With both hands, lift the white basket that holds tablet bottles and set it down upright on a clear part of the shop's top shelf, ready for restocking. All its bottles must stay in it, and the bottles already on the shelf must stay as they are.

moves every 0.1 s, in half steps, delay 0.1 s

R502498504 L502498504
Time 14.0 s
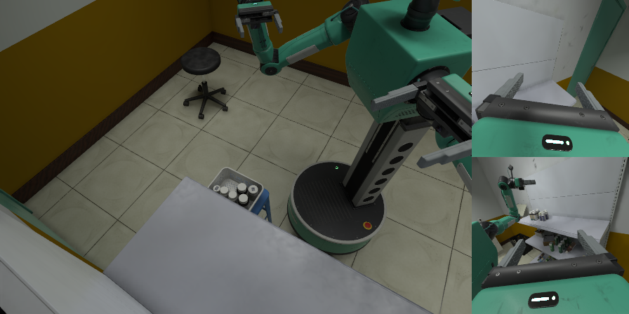C554 R512623450515508401401499485110e531704529 L553588315404513474473501596110e644653287

R499512504501502498500 L497514508502502497500
R493532507502504497500 L487542515506504495500
R486554510503504495500 L475570524511508491500
R482568512506506495500 L466588530516508487500
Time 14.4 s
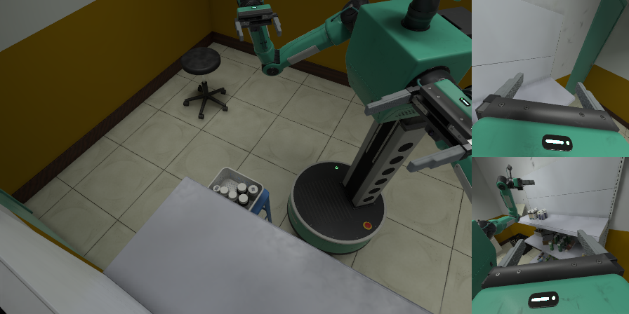C554 R510629451513509401401502487110e535707531 L551596318404518477476497597110e640659287

R482576512506508495500 L466596535516508484500
R484578513507508493495e546542518 L471600538516508484495
R484580513507508493500e547540513 L472600539516508484500
R480580511507508493490 L472600539514508483489
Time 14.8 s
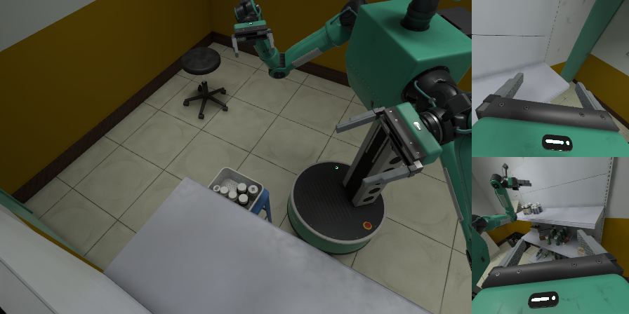C554 R506646453508514401401507493105e544716535 L543617325406531486481488597105e635672290

R479582512507508493500 L473600542514508483500
R481582513507508493492 L474600543514506483492e493546517
R481582513507508493500 L476600544513504482500e491542516
R478582514507508493491 L478600545513504482491e493536517
